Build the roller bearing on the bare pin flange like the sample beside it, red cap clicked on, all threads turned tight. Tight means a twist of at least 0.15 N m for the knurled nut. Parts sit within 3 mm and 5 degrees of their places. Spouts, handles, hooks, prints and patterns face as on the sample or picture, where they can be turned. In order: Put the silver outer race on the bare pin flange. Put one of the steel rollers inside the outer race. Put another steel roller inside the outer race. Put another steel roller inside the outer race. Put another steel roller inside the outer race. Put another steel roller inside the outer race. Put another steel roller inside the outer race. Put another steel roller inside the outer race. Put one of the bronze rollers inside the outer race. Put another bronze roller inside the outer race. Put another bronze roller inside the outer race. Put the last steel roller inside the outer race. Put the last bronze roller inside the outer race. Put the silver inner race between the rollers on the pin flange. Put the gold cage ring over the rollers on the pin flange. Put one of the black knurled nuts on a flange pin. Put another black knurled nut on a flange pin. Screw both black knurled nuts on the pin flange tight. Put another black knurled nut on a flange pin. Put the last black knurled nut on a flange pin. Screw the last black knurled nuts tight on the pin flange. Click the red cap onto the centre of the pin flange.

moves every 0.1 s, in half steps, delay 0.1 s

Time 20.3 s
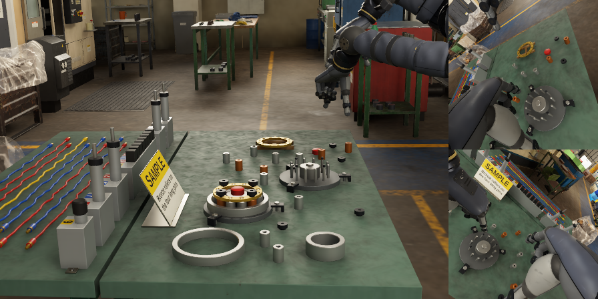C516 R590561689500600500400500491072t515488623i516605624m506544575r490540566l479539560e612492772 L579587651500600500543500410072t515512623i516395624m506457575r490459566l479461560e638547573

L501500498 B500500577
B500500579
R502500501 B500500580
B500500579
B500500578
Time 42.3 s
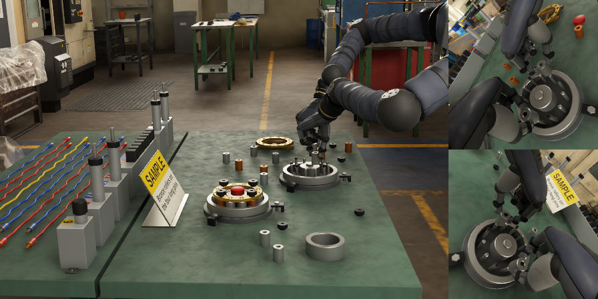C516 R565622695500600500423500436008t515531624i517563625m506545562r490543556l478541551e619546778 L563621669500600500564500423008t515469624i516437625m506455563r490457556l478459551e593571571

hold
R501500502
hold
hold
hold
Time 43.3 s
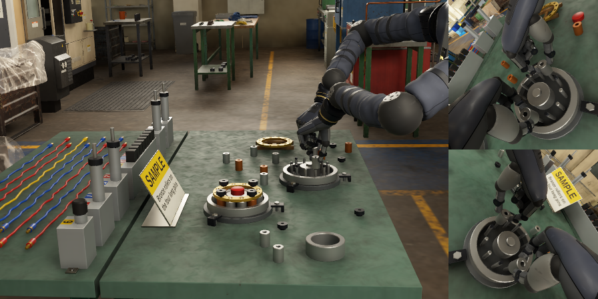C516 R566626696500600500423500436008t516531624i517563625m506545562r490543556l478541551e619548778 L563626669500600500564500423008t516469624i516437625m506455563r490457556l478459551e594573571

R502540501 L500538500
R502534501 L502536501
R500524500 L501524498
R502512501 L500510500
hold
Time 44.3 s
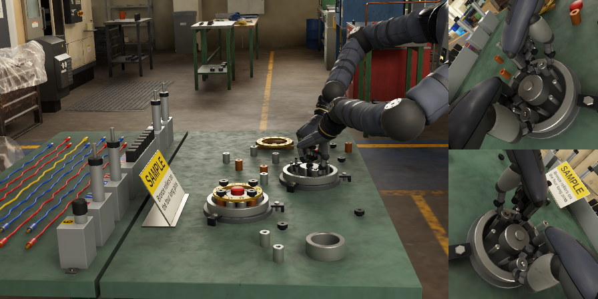C516 R566634696500600500423500436009t516530624i516565626m506545562r490543556l478541551e618552776 L563634669500600500564500423010t516470624i515436625m506455563r490457556l478459551e596576572

R500470500t500498500i500502500e500478506 L501468498t499502500i501498500
R499450504t500497500i501503500 L496448501t500503500i501497500
R486456519t500496500i501504500 L468450510t500504500i500496500
R470476541t499490500i499509500m500499505r500498504l500500503 L435464517t500509500i500491500m500501505r500502503l500501502
R450490565m500499506r500499503l500499503 L409478522500498500500t499508500i499492500m500501506l500502505
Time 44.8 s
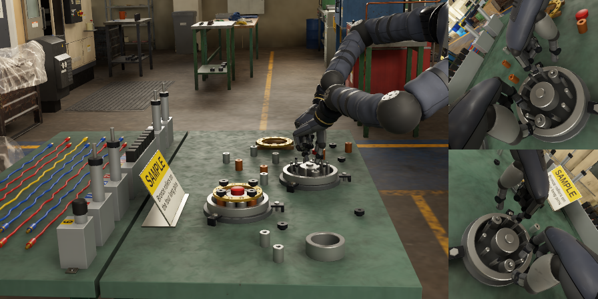C516 R562625702500600500423500436020t515523624i517572626m506544565r490542558l478541552e620546779 L553623671500600500564500423020t516477624i516429625m506456565r490458557l478459552e592570574

R437496582500498500500m500500506r500498507l501498506 L397494525t499506500m500500506r500502507l500501504
R434500587t500497500i499502500m500500506l500499504 L395510526500498500500m500500506r500500504e478482564
R436504588m500500506r500500504l500500503 L402522524m500500505r500500503l501500502e484488572
R436516586500498500500r500500502l500500502 L424544518t500501500m500501504r500500502e495506567
R441528577r500500502 L449560512502498501500r500500502e504518557
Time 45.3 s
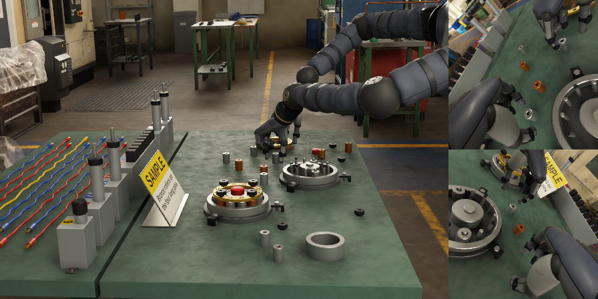C516 R545627724500600500424500435026t515519624i515575626m506544573r490541564l478540557e620541780 L530628677500600500565500424025t515481624i516425625m506456573r490459563l479460557e587567591

R462536552 L474544505m500500501r500500502l500500502e507516533
R480536526r500500502l500500501 Lr500500502
R496522507 L502502499l500500502
L505500497499500502500r500501501
L502500499
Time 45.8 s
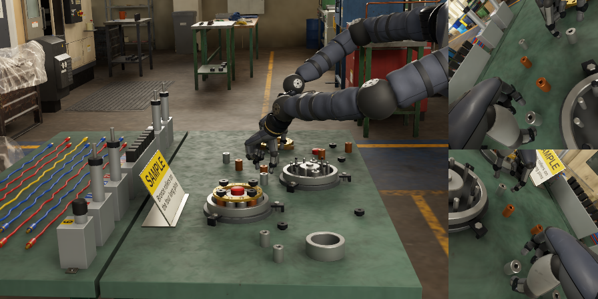C516 R540634731500600500425500434026t515518624i515575626m506544574r490541566l478540559e618545778 L526633677500600500566500425026t515482624i516425625m506456574r490460566l478460559e588569596

R500500500l501499501
hold
hold
hold
R499498498
hold
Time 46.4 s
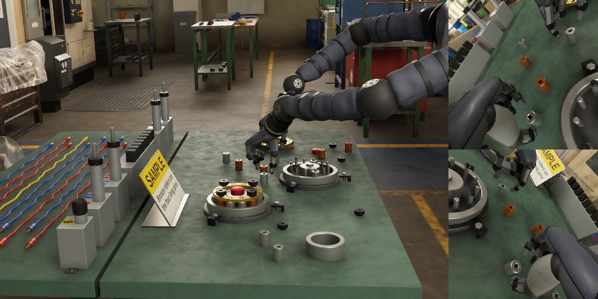C516 R539634731500600500425500434026t515518624i515575626m506544574r490541566l479539560e618545778 L526634677500600500566500425026t515482624i516425625m506456574r490460566l478460559e588569596

hold
hold
R502510501t500505500i500494500 L498510499t500495500i500505500
R502520501 L498520501
R502524501i500494500 L499522502
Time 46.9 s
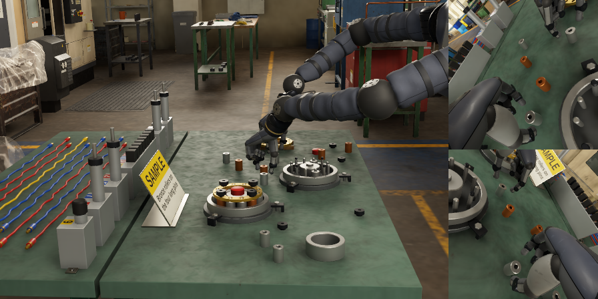C516 R539635731500600500425500434023t515520624i515573626m506544574r490541566l479539560e617546777 L526635677500600500566500425023t515480624i516427625m506456574r490460566l478460559e589570597

R500520500t500504500i500494500 L498518499t500496500i500505500
R501510498t500504500i500494500 L500512500t500497500
R501504498t500504500i500494500 L500506500t500497500i500505500
Rt500504500i500494500 Lt500496500i500505500
Rt500504500i500493500 Li500505500
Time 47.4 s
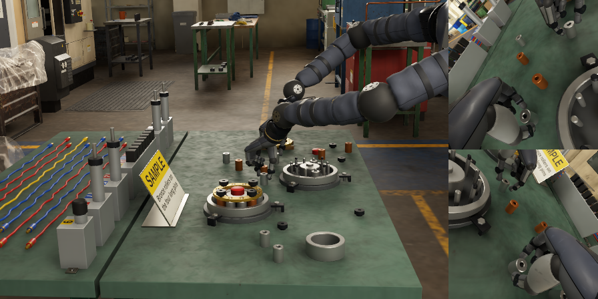C516 R539639731500600500425500434012t515527624i515564626m506544574r490541566l479539560e617548777 L526639678500600500566500425013t515474624i516435626m507456574r490460566l478460559e589571598

Rt500502500i500498499 Lt500496500i500505500
Rt501508498i502491497r500500499l500501499 Lt500499500i500502500
Rt501517495i503483494m500500497r500500497l500500497 Lt500491498i501509497m500500499r500500499l501500499
Rt502524492i504477491l501500497 Lt501482495i502517494m500500497r500500497l501500497
Rm500500497r500500497l501500497 Lt502477492i504521491
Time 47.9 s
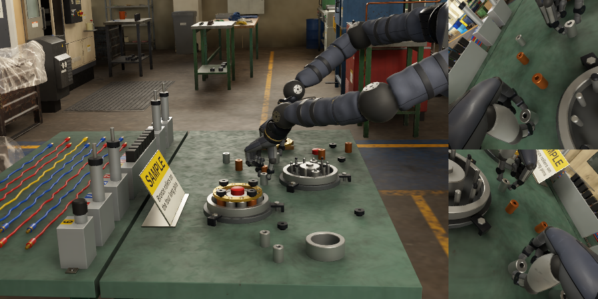C516 R539639731500600500425500434010t515528624i516561626m507544572r490541565l479539558e617548777 L526639678500600500566500425010t515472624i516438625m507456573r490460565l479460559e589571598

R500498500t502523492i504477491m500500497r500500497l501501497 L500496500i504520492m500500497r500500497
R500488500m500500497 L502486501t503477492i504522491m500500497r500500497l500500498
R500472500m500500497r500500497l500500498 L502472501m500500497l500500498
R501444498t505515496i496483493m500500497r500500497l500500498e509470511 L510442503m500500497r500500497l500500498
R501424498t508508499i493489496m500500497l500500498e515462515 L521418508500502500500m500500497r500500497l500499498
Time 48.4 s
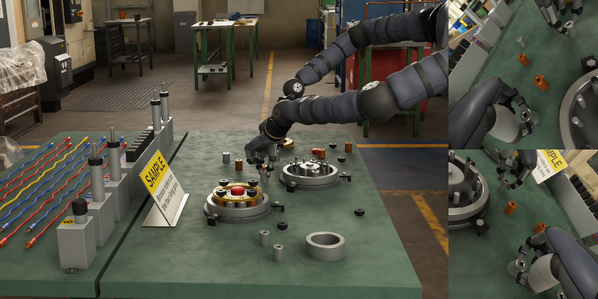C516 R539635731500600500425500434006t510531623i524560626m507544568r490540560l479540554e618545778 L526635678500600500566500425008t514471624i519438625m507456569r490460561l479460555e588569595

R502446499t510511498i495486495m500500497r500501497l500501498 L548428520
Rt508516496m500500497 L574456531500502500500t504478493m500500497r500499498l500499498
Rt503520494i503484494l500501499 L588482542e500498494
Rt500522493i503482493m500501498r499501499l500501499 L584496541499502498500
R500498500t499523492i504479491r499501499 L552500523t506478492m500499498r499499499l500499499
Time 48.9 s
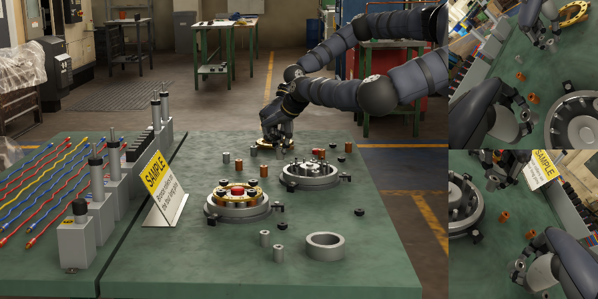C516 R539626731500600500425500434009t520528625i515561626m507544564r491541557l479541552e619542779 L543621686499600500565501424008t514471624i519438625m507456565r490459558l478459552e587566592

Rt499524492i504478491l500501499 L519500507
Rr500501499
Rt499523492 Lr500499499l500500499
hold
hold
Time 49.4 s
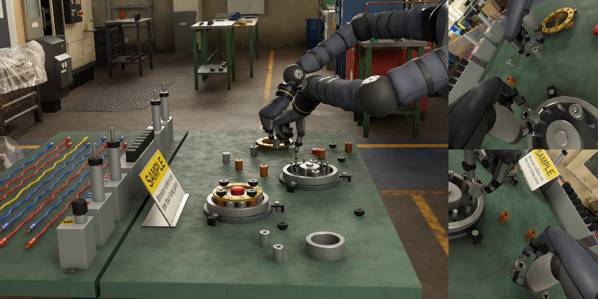C516 R539626731500600500425500434010t518528624i515561626m507545563r490543556l478542551e620542779 L548621688500600500564500423009t517471624i519438625m507455563r490458556l478458551e587566592

L496498499
L495500496
L497510497
L499520498
L500524500
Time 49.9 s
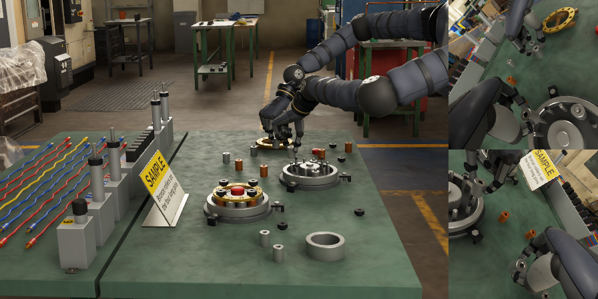C516 R539626731500600500425500434009t517529624i515561626m507545563r490543556l478542551e620542779 L547624687501600500564500423009t517471624i519438625m507455563r490458556l478458551e588568592

L502524501
L504530501t505478492r500499500
L502538499
L501534498
L502524501
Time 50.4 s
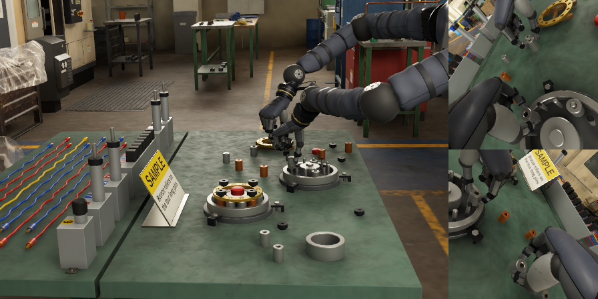C516 R539626731500600500425500434009t516529624i516561626m507545563r490543556l478542551e620542779 L547633687500600500564500423009t519471624i519438625m507455563r490457556l478458551e590572594

L502512501
hold
hold
R510472486 Lt501488497i500512496
R523448469 L500492500t500501500i500501500
